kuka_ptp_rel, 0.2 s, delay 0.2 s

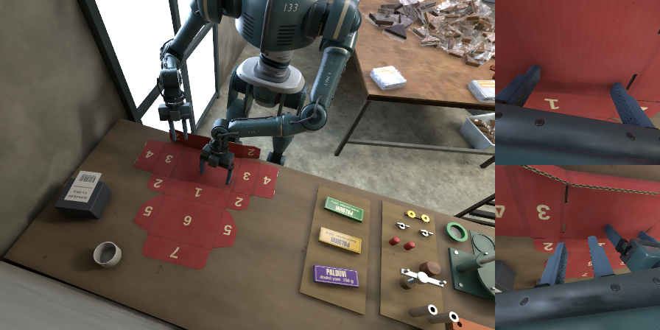R joints 11 35 -20 120 38 -87 6, 431 -203 119, 37 22 -90, -49 87 1, 31. L joints 54 4 -86 72 38 -74 72, 481 -41 17, 31 -1 -95, 3 100 0, 100. Torso joints 482. Base. Camera 951 214 878, -54 -15 -83, -36 93 6

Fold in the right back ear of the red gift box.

R: PTP_REL {A1 10.11, A2 -4.76, A3 -2.58, A4 -17.58, A5 -0.84, A6 -2.83, A7 0.07}
R: GRIP(80.1)
L: GRIP(100.0)
